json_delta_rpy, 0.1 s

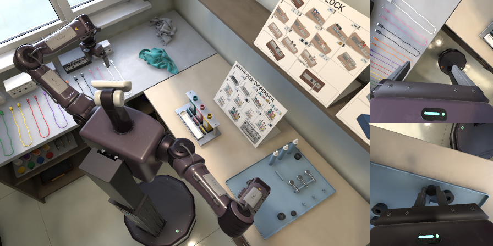R 139 -531 804, 0 0 -100, 22 98 0, 25. L 398 442 1179, 0 0 -100, 0 -100 0, 110. Base. Camera -271 -475 2190, 44 28 -86, 44 -89 -6

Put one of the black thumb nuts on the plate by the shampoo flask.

{"right": {"position": {"x": 9.1, "y": 12.0, "z": 11.8}, "rotation": {"roll": 0.0, "pitch": 0.0, "yaw": 4.5}, "grip": 0.00}, "left": {"position": {"x": -0.4, "y": -0.2, "z": 0.2}}}
